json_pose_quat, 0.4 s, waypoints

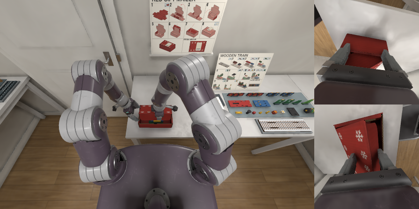R 376 -13 130, 17 -1 -98, -98 0 -17, 64. L 404 139 81, 0 -39 -92, 100 0 0, 94. Base. Head 0 57. Camera 8 0 810, 54 0 -84, 0 -100 0
{"right": {"position": [0.376, -0.013, 0.130], "rotation": [0.059, -0.704, 0.705, -0.064], "gripper": 0.064}, "left": {"position": [0.404, 0.139, 0.081], "rotation": [0.140, 0.693, 0.693, -0.140], "gripper": 0.094}, "base": [0.000, 0.000, 0.000], "head": [-0.001, 1.000]}

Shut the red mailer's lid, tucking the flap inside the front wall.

{"right": {"position": [0.373, -0.013, 0.101], "rotation": [0.063, -0.704, 0.704, -0.072], "gripper": 0.082}, "left": {"position": [0.403, 0.139, 0.072], "rotation": [0.135, 0.695, 0.694, -0.133]}}
